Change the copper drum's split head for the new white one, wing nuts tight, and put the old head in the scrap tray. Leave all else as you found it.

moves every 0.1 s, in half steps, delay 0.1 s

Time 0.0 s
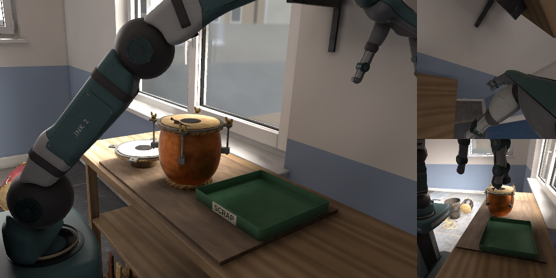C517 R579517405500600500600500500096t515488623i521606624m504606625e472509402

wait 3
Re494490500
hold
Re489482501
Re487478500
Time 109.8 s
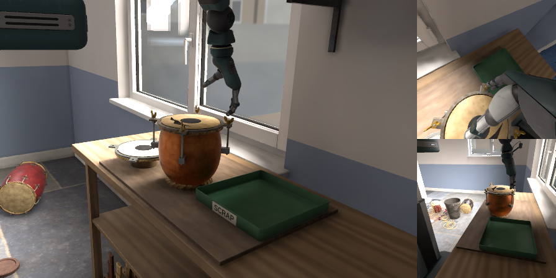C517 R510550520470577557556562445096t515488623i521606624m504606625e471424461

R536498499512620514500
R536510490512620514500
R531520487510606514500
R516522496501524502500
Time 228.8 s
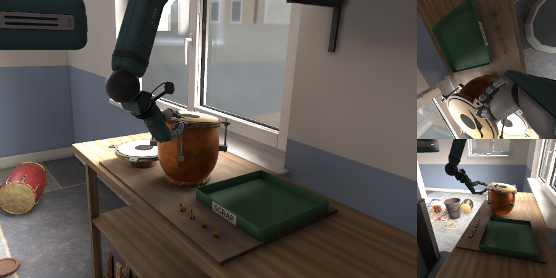C517 R480563491544506590508599489010t515528625i522554624m504552625e467447474

R506490514i497505502m500497497
R505496516i499504502m499503501
R504500514i501502500m498509504
R503500511500498500500i502499500m497512506
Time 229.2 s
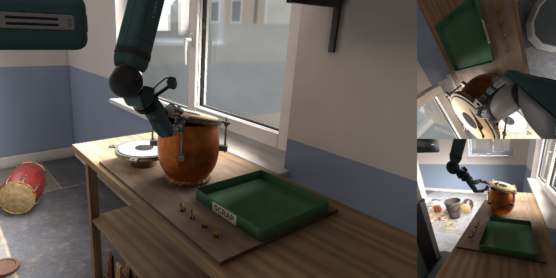C517 R482561494544506590508599489012t515528625i520559627m504551623e466445474

Ri501498499m498512506
R501500504i501496498m500506503
Ri500495497m502496499
Ri500493497m503489495
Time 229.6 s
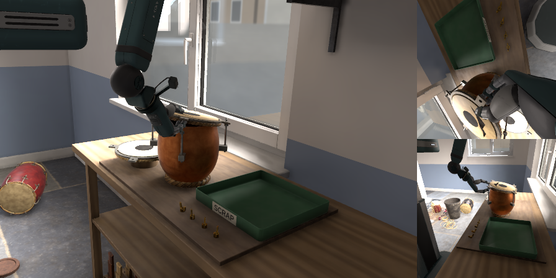C517 R482561495543506590508599489017t515528625i521559626m502562629e466444474

Ri500493497m502484492
Ri499494498m501491495
Ri499497500m499499500
Ri499501502m498506503
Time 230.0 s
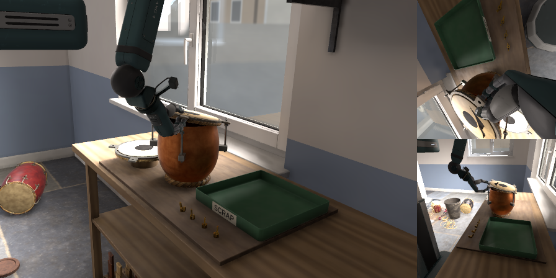C517 R482561496543506590508599489008t515528625i521553623m505549623e466444474

Ri499504503m497510505
R504498499i499507503m497512504
R506498500500502500500i500507502m500504501
Ri502505501m502497499
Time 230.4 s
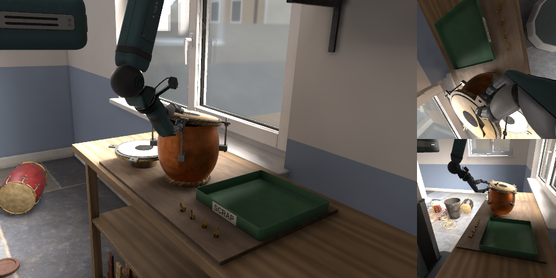C517 R482561495543506590508599489016t515528625i520558627m502559627e466444474

R506500502i503503499m502494498
Ri504504499m501495498
Ri503501499m501494498
Rt500507500i501491499m503499499
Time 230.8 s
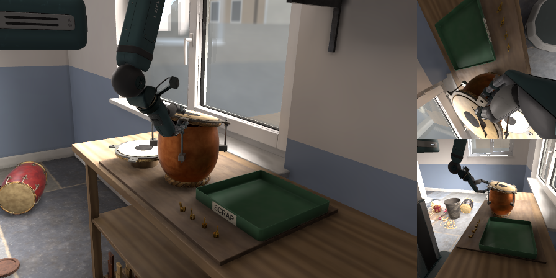C517 R482561495544506590508599489017t515528625i523563626m504557626e466444473

Ri500492499
Rt500507500i500491499
Rt500506500i499499499
Rt500506500
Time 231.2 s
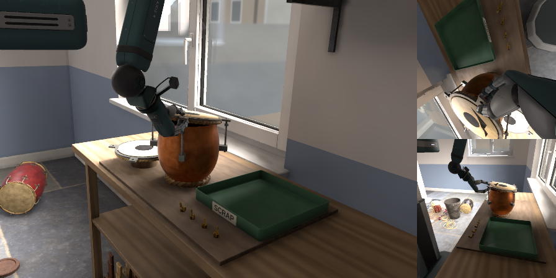C517 R482561495544506590508599489008t515534625i524558626m506556626e466444473

Rt500506500i499500499
Rt500506500
Rt501513495i499491497m500493497
R502500499503500497500t504531483i496481492m499484491
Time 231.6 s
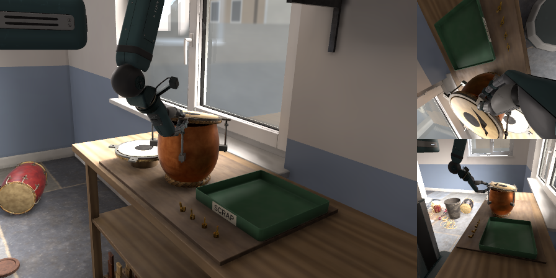C517 R482561495544506590508599489003t515540625i524559626m506557626e466444473

R502502499511500493500t507544468i494473486m498476484
R502502499518500489500t507544467i495473486m497475484
R504500501521500488500t505544468
R502498501521500486500t505541472i495476488m497477486
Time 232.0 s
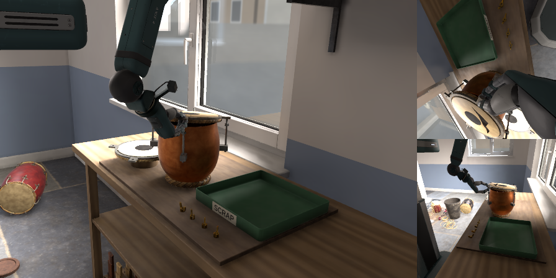C517 R482561495544499590512599495000t517543623i523556625m507555624e467449474

R499494502521500488500t504537477i496479490m498479488
R499488502518500489500t503533481i497482492m499482490
R501480502516500490500t505538477i496483492m498480489
R501474502512500493500t507543472i495481490m498478487
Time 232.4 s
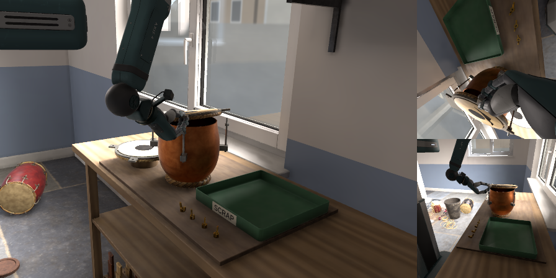C517 R482560496543483589520598509000t515540624i523554625m506556625e467457475

R499466504t508547468i496478489m498475485
R499456504t508547467
R499446502502500501500m498474484
R500434500497500503500i496478488
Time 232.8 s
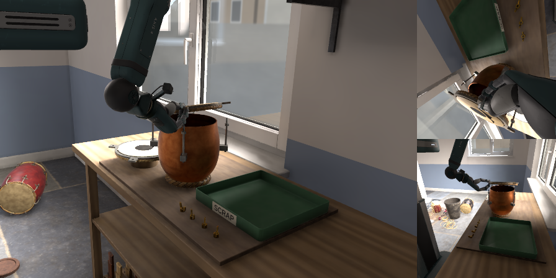C517 R483552496543481588522597511000t514541623i523554625m506556625e467449474

R502422499489502507500
R512416495484504512500
R528412490481508515500
R547414483478514516500
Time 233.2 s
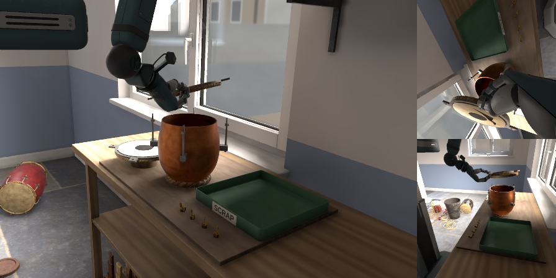C517 R484539496544491589517599502000t514542623i523553624m506556625e464429469

R569420473476520518500
R573436468480520517500
R544464478488514511500
hold
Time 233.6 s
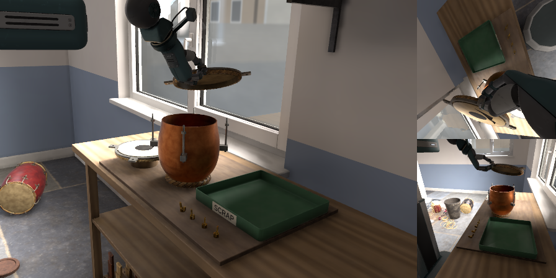C517 R497524490554513583503598483000t513542623i523553624m506557625e459401447

R501498502t511545468i496479489m497473483
hold
R511496499502502499500
R550496494496508501500
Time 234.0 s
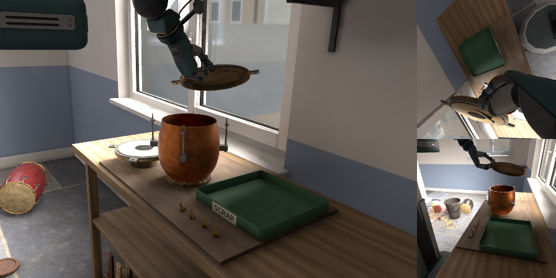C517 R499522489556516581501598480000t513542623i523553624m507557625e458398444

R588496492488512505500
R605496486486512506500
R607496479485512508500
R605494472485512508500
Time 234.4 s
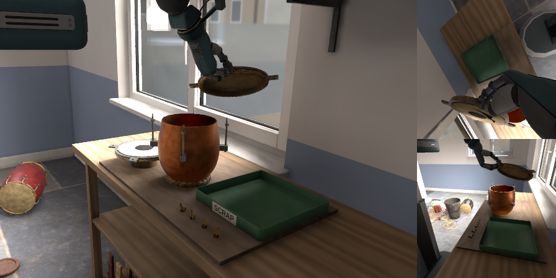C517 R514522487560525576496596472000t513542623i523553624m507557625e462398440

R600498468485510508500t511545468i495480489m497472482
R594510466484508510500
R585526468486506512500
R561548477486500512500
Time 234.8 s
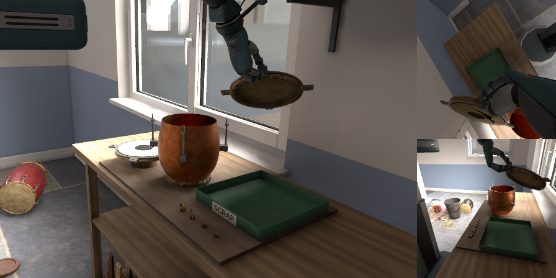C517 R538524479563541566486590458000t513542623i524553624m506557625e472402434

R535566488486494512500
R512576502488492511500
R498578508491490510500
R492578512493488510500
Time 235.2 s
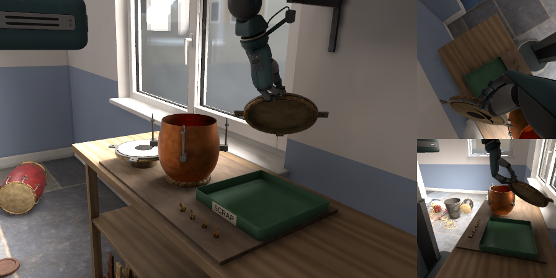C517 R546537476557552563480584449000t513542623i524553624m506557625e480410437

R490576512493490510500
R490578512493490510500t512545468
R493568510493490508500
R493538508
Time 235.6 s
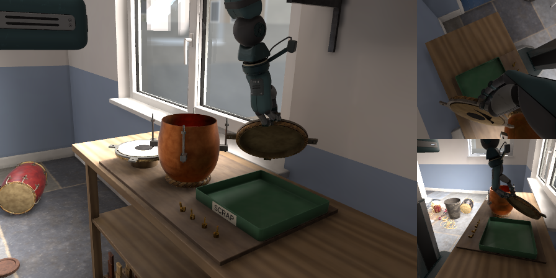C517 R544557478546562563478577440000t514542623i524553624m506557625e488426443

hold
R495496503
R495496503502500501500
hold
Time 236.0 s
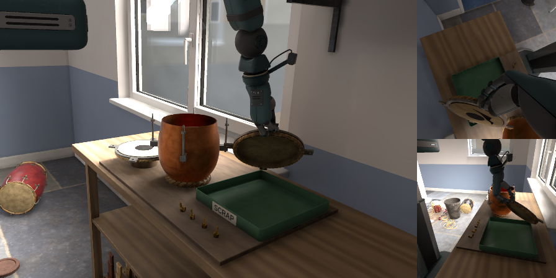C517 R544560478545563563478576439000t514542623i524553624m506556625e488427443

hold
hold
hold
R494496505
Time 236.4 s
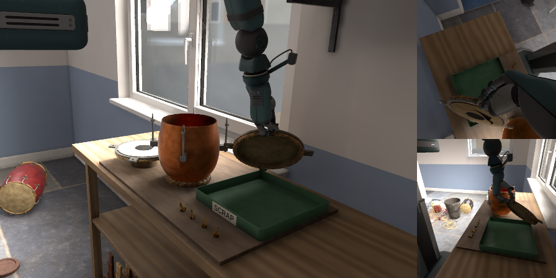C517 R544560478544564563477576439000t514542623i524553624m506556625e488427443

R493496508t513545467m498472481
hold
hold
hold
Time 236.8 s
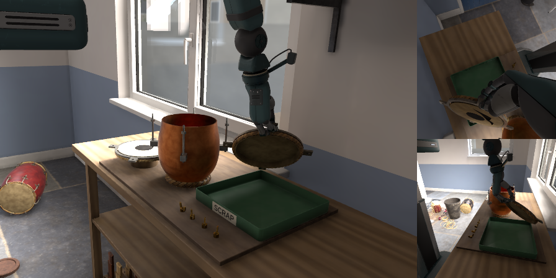C517 R543560479544564563477576439000t515542623i524553624m506556625e488427443

R499514498
R502532492502502499500
R503542490
R502538492502502501500
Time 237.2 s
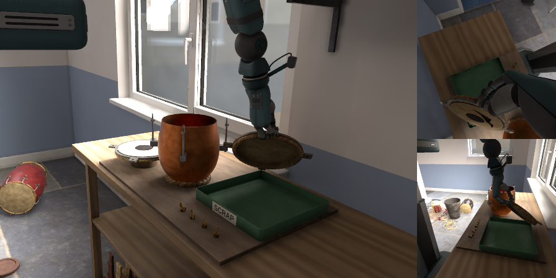C517 R544563478545564563477576439000t515542623i525554625m506556625e490430443

R499530496502502501500
R496520501
R497510503
hold
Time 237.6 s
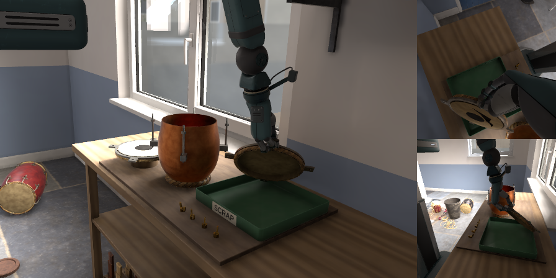C517 R545571476545564562476576439000t515542623i525554625m506556625e492436444

hold
hold
R492516485499500504500t511540474i495481491m498476485
R490536465496498507500t510535480i495484493m498479488
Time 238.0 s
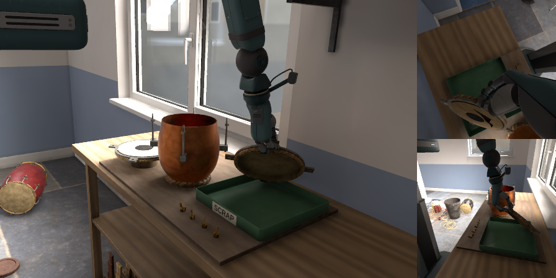C517 R545571476545564562476576439000t515542623i525554625m506556625e492436444

R488548457495498511500t509528486i497487495m499482490
R488550457495498511500t507521490i500489495m499485492
R487554460494496513500t503516493i501490496m499489494
R488556463494496513500t499514495m499492496
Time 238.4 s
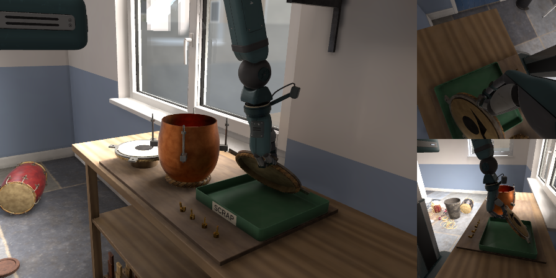C517 R543580467540570559472571435000t521543623i523557626m506552623e496442441

R490560465494496513500t497512496i498490497
R491562468494494513500t497511496m499492495
R492564472494494513500t497510496i498491497m500492495
R491562476494494513500t496510496
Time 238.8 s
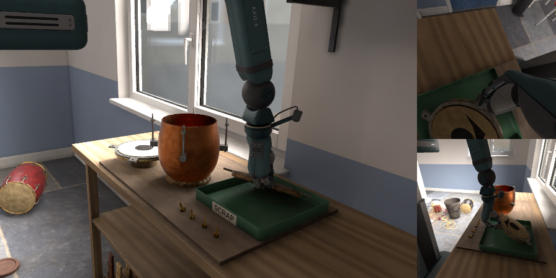C517 R540595459531577556469564430000t522543624i524557626m505552623e500456438

R491562483495492511500t495509497m500494497
R491560487496492511500t494508497i498490496
R494548492497494510500t495511496m500496499
R495534494498496508500m500496498
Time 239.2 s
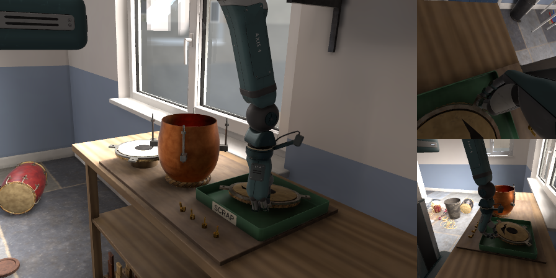C517 R538606456523580555468559426000t521542624i524561627m506553624e501466437

R499518498
R498506499t496511496
R499498502499498502500
hold
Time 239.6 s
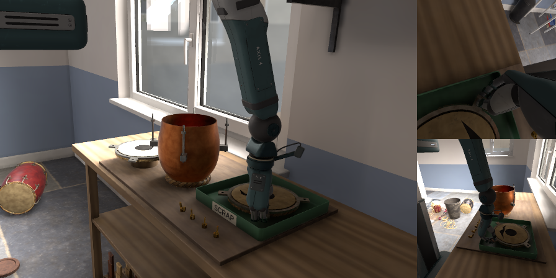C517 R538611455520582554467558425001t521542624i525563627m506553625e501471436

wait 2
R498500501498500501500
R499500502500500500500t495508497i498487496m500497498
Rt495500499i499493497m500503499
Rt494490500i499500498m500510500
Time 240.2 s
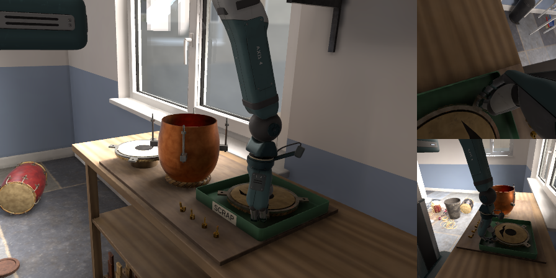C517 R538611455519582554467557425001t521542624i525563627m506553625e501471436

Rt495486501i499502498m500512501
Rt496485501i499503498m501511501
Rt498492501
Rt499498500i500501500m500501500
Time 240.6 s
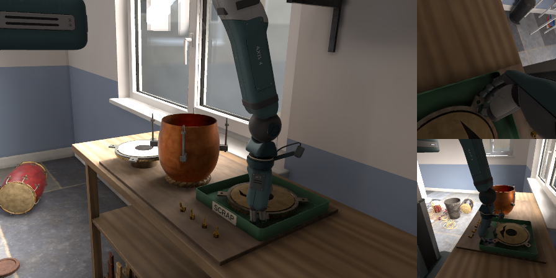C517 R538611455519582554467557425019t516530624i524565625m506564625e501471436

hold
R498500499
hold
R497498495
R497496489500502500500
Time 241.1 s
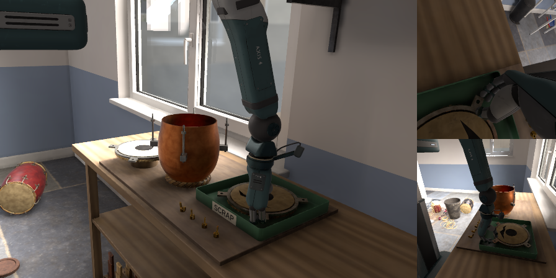C517 R537611455519582554468557425022t515528624i524566625m506565625e501471436

R495490484500504500500
R493482481
R491468476499504502500
R490452470500506500500
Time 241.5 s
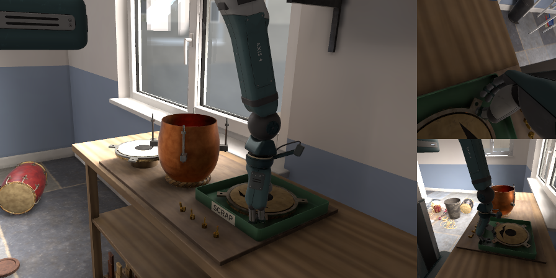C517 R536608452520582554466557425022t515528624i524566625m506565625e502465434

R488438465500508500500
R485426462500508500500
R487438467500506500500
R493468483
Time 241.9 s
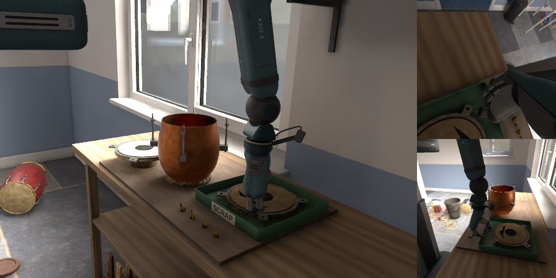C517 R534597445523582553462557427022t515528624i524566625m506565625e503454431

hold
R501502502499500502500
hold
hold
